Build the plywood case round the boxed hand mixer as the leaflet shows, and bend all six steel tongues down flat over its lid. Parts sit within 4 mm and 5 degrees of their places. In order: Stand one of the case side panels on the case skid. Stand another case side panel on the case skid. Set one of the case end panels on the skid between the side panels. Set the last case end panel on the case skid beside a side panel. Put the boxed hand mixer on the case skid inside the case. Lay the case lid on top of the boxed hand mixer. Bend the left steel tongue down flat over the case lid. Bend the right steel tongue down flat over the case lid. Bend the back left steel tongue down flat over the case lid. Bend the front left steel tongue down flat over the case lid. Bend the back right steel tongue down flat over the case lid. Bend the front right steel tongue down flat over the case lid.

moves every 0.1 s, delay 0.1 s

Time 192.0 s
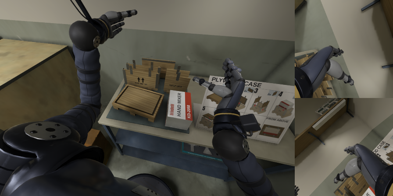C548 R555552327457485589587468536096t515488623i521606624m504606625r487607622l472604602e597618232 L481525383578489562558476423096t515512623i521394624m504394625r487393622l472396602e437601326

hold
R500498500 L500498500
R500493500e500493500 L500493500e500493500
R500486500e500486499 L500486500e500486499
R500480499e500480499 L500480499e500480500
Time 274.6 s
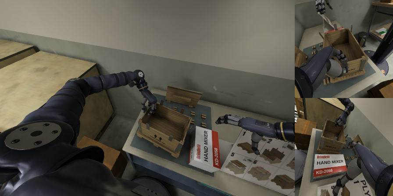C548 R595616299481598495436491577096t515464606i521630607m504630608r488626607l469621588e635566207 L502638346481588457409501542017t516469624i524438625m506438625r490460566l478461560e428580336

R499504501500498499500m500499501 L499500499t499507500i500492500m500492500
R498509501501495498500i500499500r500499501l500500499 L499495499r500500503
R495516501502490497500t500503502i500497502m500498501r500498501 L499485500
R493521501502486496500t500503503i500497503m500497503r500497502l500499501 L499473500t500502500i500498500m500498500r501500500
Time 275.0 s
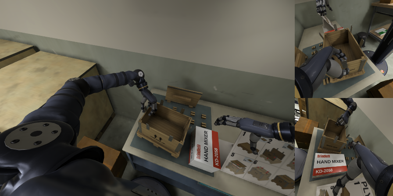C548 R594620299484599495430492571096t515466608i521628608m504629610r488628607l470621588e635567209 L501635346480588456409501542031t515476624i524430625m506430625r490460569l478461560e427579336

R492525502503484495500t500503502i500499501m500499500 L498464501500498499500r500500498
R491528502503483494500t500501502i500497503m500497503r500497503l501500500 L495460504502496497500r500500498
R490529501503482494500t500501500i500499501m500499501r500498502l500501499e497509516 L489462509503492495500r500500498
R490529501503483494500t500504502i500497502m500498501l500501499 L483467513504489493500e470483490
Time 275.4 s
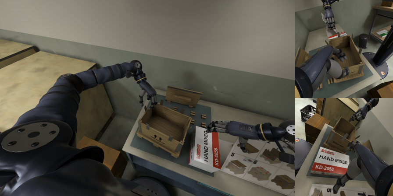C548 R591632300493600497414496551096t515468611i521625612m504626612r488625609l471620590e633572216 L499619348487590458407503536033t514477624i524429625m507429625r490460567l478461560e420573335

R490528503503485495500t501500500i500499500 L477476518505488491500e467484486
R488527504502488496500t500502502i500497502m500499501 L472485523506487490500e466486482
R488525505502492497500t500499500i500501500 L468493527506486490500
R488521505501496499500t500501500i500499500 L465498529506485490500
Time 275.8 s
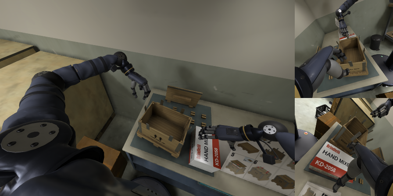C548 R587644302500600500406500534096t515470612i521623613m504625613r488625610l471621589e631577223 L488611358507593465403514518033t514477624i524429625m507429625r490460566l478461560e406567327

R491516504t500499499i500501499 L464500530507485489500
R494509503t500499500 L465500529507486490500
R497504501i500501500 L469500526506488491500
L474501522505489493500
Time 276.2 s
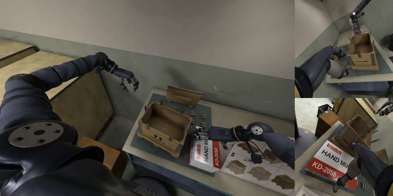C548 R584648303500600500406500533096t515470612i521624612m504625613r488625610l471621589e630580225 L474611371528594478404528500033t515477624i524429625m507429625r490460566l478461560e396564319

L482501515503492495500
L489500509502496497500
L495500505501498499500
hold
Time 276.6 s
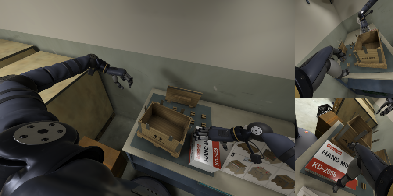C548 R584648303500600500406500533096t515469612i521624612m504625613r488625610l471621589e630580225 L469611376534593484406533493033t515477624i524429625m507429625r490460566l478461560e394562317

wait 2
L500500499
R500501500t500501500i500499500r500499501l500499501
R500504500i500499501m500499501
R500508500t500502501i500500501m500499500r500498502l501498502
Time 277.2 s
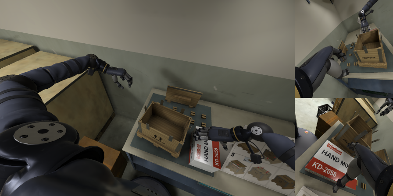C548 R584649303500600500406500533096t515469612i521623612m504625613r488624610l471620590e630580225 L469611376534593484406533493033t515477624i524429625m507429625r490460566l478461560e394562317

R500514500t500506504i500497502m500498501
R500517500t500502501i500498501m500498501
R500514500t500505503i500495503m500497502
R500509500t500499499i500501500m500499501
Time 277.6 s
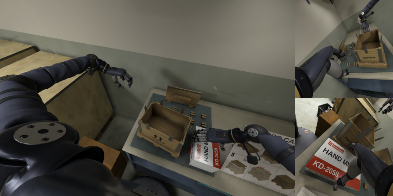C548 R584655303500600499406500533096t515473614i521621614m504622614r488623612l471618591e628583226 L469611376534593484406533493033t515477624i524429625m507429625r490460566l478461560e394562317

R500505500t500503502i500497501m500499500
Rt500497498i500501499m500501500
Ri500501499
Rt500501501i500498502m500497503r500494504l500496504
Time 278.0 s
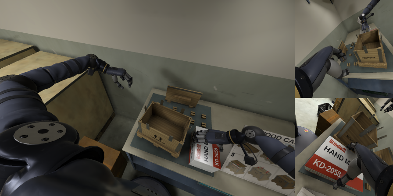C548 R584657303500600500406500533096t515473614i521620615m504622615r488623612l472618591e628584226 L469611376534593484406533493033t515477624i524429625m507429625r490460566l478461560e394562317

Rt500512507i500490507m500488508r500487508l500489509
Ri500489507m500488508r500488508l500489509
Rt500507504i500497502m500495503r500499501l500496503
R501501499t501513504i500494501m500500498r500498500
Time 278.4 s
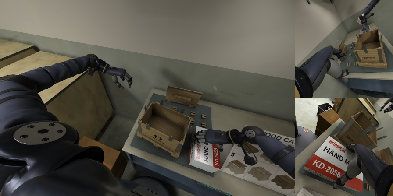C548 R584656303499600500406499533096t515476617i521616619m504615622r488615618l471608600e628584226 L469611376534593484406533493033t515477624i524429625m507429625r490460566l478461560e394562317

Rt501529507i499487503m500496498r500499500
Rt502539507i499480505m500490500r500493502
Rt502536507i499480506r500492503
Rt502537506i500477507m500487503l500500499
hold
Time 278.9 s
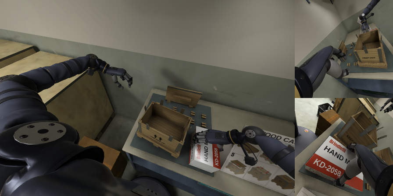C548 R584656303500600500406500533096t515482619i521615618m504615619r487615617l472607601e628584226 L469611376534593484406533493033t515477624i524429625m507429625r490460566l478461560e394562317

hold
R500498500500500499500t501537506
R500495500
R500489499
R500481499
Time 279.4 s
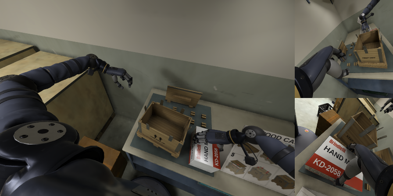C548 R584656302500600499406500533096t517482619i521614618m504614620r487614618l473605602e628583226 L469612376534593484406533493033t515477624i524429625m507429625r490460566l478461560e394562316

R501470500t498537505r501494502
R501460500e507482497
R501455500e508479496
R501453500t497535505i500477507m501487503e508478496
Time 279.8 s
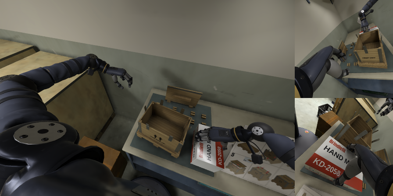C548 R584644302500600500406500533096t517482620i521615618m504614620r488614618l473605602e631577224 L469612376534593484406533493033t515477624i524429625m507429625r490460566l478461560e394562317

R501451499
R500449499t496535505m501486503
R498450500500502500500
R496453501500505500500
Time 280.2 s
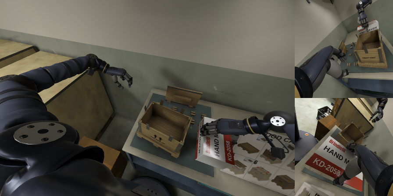C548 R585623302500600500406500533096t516482620i521615619m504615620r488615617l473605602e633569223 L469611376534593484406533493033t515477624i524429625m507429625r490460566l478461560e394562316

R494457503500508501500
R492460504500511501500t496535504i499476506e503482499
R489464505500515500500e503482499
R487468505500517500500e502486500
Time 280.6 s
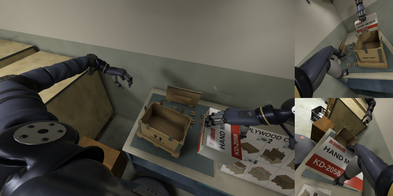C548 R582606304500600500411500546096t515482620i521615619m505615620r488615617l473605602e634562222 L469612376534593484406533493033t515477624i524429625m507429625r490460566l478461560e394563316

R485474506500518500500e501487503
R483478508501518500500
R481485509501518500500
R479490510500518500500t497533505m500485503r501492502
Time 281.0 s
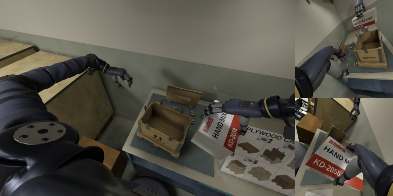C548 R575597307500600500427500568096t515483620i521615618m505615620r488615617l473605602e634557225 L469611376534593484406533493033t515477624i524429625m507429625r490460566l478461560e394562317

R477494510500519500500
R477496511500519500500
R477497511500518500500r500494502
R477497511501518500500
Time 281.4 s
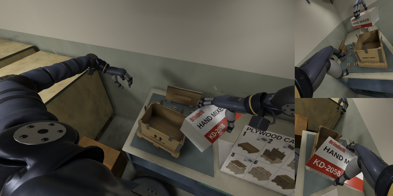C548 R566596312500600499448501586096t515481620i521614619m504614621r488614617l473605602e632555234 L469611376534593484406533493033t515477624i524429625m507429625r490460566l478461560e394562316

R477497510501519500500
R477496510500519500500
R477496510500519500500e486494531
R477497511501518500500e483494533 Le500501499
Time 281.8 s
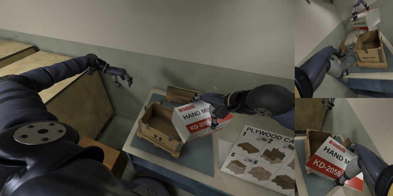C548 R556596316500600499474501597096t514481620i521614619m504614621r488614617l473605602e627554247 L469611376534593484406533493033t515477624i524429625m507429625r490460566l478461560e394562316

R477497511501518500500e480496533
R477496510500519500500e477496534 Le500495501
R477497510500519500500t499534505e474496534
R477496511501518500500e472495533
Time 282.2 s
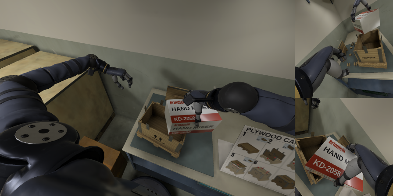C548 R547596321500600500502500600096t514481619i521614619m504614621r488614617l473605601e617553261 L469611376534593484406533493033t515477624i524429625m507429625r490460566l478461560e394561317

R477497510501518499500e470495532
R477497510500518499500e469497530
R478499510500517500500e468498527
R479502509500516500500e470499523
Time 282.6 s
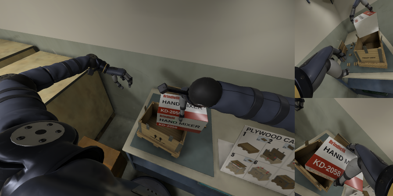C548 R537596326500600500529500596096t515482620i521614619m504614621r488614617l473606601e604552274 L469612376534593484406533493033t515477624i524429625m507429625r490460566l478461560e394562317

R481507508500513500500e472503519
R483511508500510500500e476505515
R487512506500507500500t498532505i499476506r501494502
R491511504501505499500
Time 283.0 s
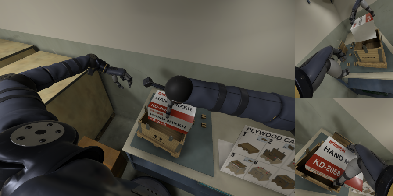C548 R529601330499600500546500589096t515482620i521614619m504614621r488614617l472606601e593555280 L469612376534593484406533493033t515477624i524429625m507429625r490460566l478461560e394562316

R494509501
R496504500500501500500
R498500500
hold
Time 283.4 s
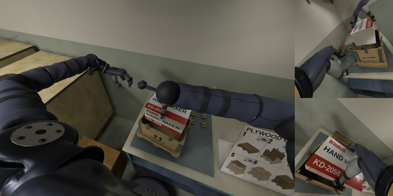C548 R526605331500600500549500587096t515481620i521614619m504614621r488614617l472606601e590557282 L469612376534593484406533493033t515477624i524429625m507429625r490460566l478461560e394562317

R500497499
Rt497531505
hold
hold
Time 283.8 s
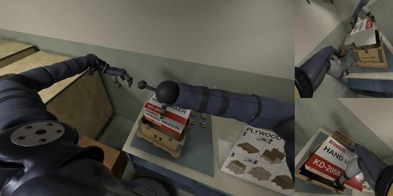C548 R526605331500600500549500587096t515481620i521614619m504614621r488614617l472606601e590557282 L469612376534593484406533493033t515477624i524429625m507429625r490460566l478461560e394562317

R500496498
hold
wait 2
R500499499
R500504498
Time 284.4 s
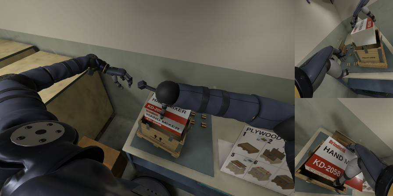C548 R526605331500600500549500587096t515481620i521614619m504614621r488614617l472606601e590557282 L469612376534593484406533493033t515477624i524429625m507429625r490460566l478461560e394562317

R501511498501500501500
R501518499
R501524499t497530505r500493502
R500529499e500515498
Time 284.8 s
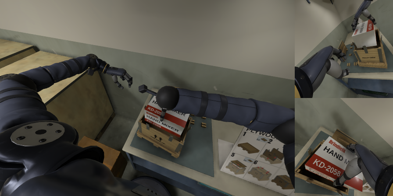C548 R527613331499600501549500587096t515481620i521614619m504614621r488614617l472606601e591562281 L469612376534593484406533493033t515477624i524429625m507429625r490460566l478461560e394562317

R500530499e499515498
R499530499e498516498
R499531499e497516498
R500530499e496516498
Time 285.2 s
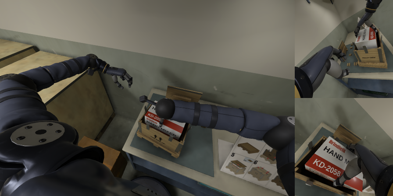C548 R527627331499600501549500587096t515481620i521614619m504614621r488614617l472606601e590570280 L469612376534593484406533493033t515477624i524429625m507429625r490460566l478461560e394562317

R500526499e497513498
R500522499e498511498
R500515499e498509498
R500509499e498506499
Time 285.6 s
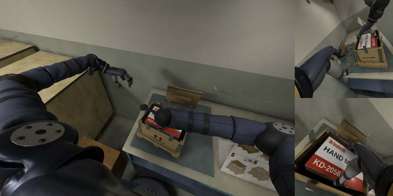C548 R527640331499600500549500587096t515481620i521614619m504614621r488614617l472606601e589575279 L469611376534593484406533493033t515477624i524429625m507429625r490460566l478461560e394561316

R500504499e499502500
R500502499e500501500
hold
hold
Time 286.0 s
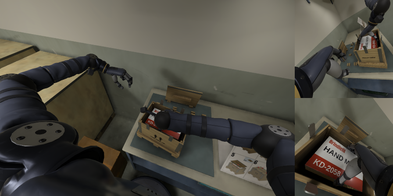C548 R527642331499600501549500587096t515481620i521614619m504614621r487614617l472606601e588576279 L469611376534593484406533493033t515477624i524429625m507429625r490460566l478461560e394562317

hold
R499501499t498515504i500488504m501493502r501497501l500501500
Rt501500500i500500501m500500501r500500501
Rt500499499i500501499m500502499r500502499l500501499
Rt500498498i500502498m500502498r500502498l500503498
Rt499497498i500502497m500503497r500503497l500504497
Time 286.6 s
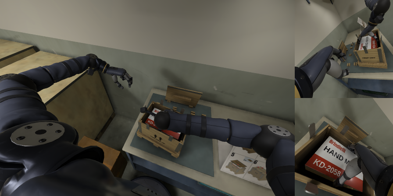C548 R527642331499600501549500587096t515479618i521617617m504617620r487616617l472607600e588577279 L469611376534593484406533493033t515477624i524429625m507429625r490460566l478461560e394562317

R500499499500500501500t500497498i500502498m500503497r500503497l500504497
Rt498497498i500502498
R501500500t500499499i500501499m500501499r500501500
Rt500499499i500500501
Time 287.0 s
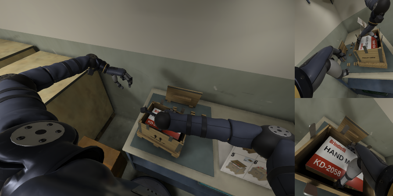C548 R527642331498600501549500587096t514475616i521620615m504620617r487619613l473610598e589577279 L469611376534593484406533493033t515477624i524429625m507429625r490460566l478461560e394562317

Rt501499499i500498502l500504497
Rl500505496
hold
Rl499504497
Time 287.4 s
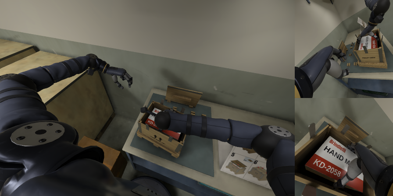C548 R527643331498600501549500587096t515474615i521618616m504620617r487620614l472614595e589577279 L469611376534593484406533493033t515477624i524429625m507429625r490460566l478461560e394562317

R500498499
R500496499
R500491500
R500483500l500501499
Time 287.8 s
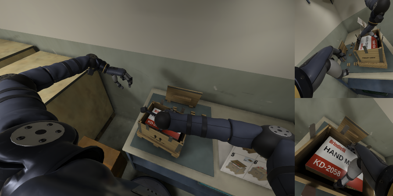C548 R527641331498600501549500587096t515474615i521618616m504620617r487620614l472616594e589576279 L469611376534593484406533493033t515477624i524429625m507429625r490460566l478461560e394562317

R500475500e503484503
R500468499r500500499
R501465500i500501500
R501468500
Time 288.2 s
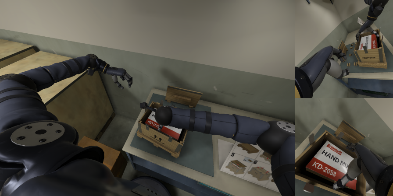C548 R526630331498600501549500587096t515474615i521618616m504620617r487619614l472615594e590569280 L469612376534593484406533493033t515477624i524429625m507429625r490460566l478461560e394562317

R500476500
R500484500
R500491500
Rt500500501
